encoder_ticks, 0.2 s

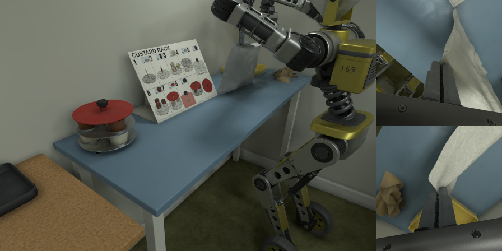R joints 115 33 -88 93 -68 104 -89, 426 -129 262, 0 0 -100, 46 89 0, 2. L joints 125 33 -96 101 -58 98 -65, 384 112 274, 0 0 -100, 72 -69 0, 2. Torso joints 350. Base. Camera -343 1077 463, 66 -59 -46, -66 -75 0
3353,2426,1050,3112,1278,3234,1036,2,3473,2428,960,3196,1383,3162,1304,2,350,0,0,2048

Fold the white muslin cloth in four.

3413,2412,1018,3074,1323,3242,1020,0,3498,2415,973,3161,1408,3196,1303,0,351,0,0,2048
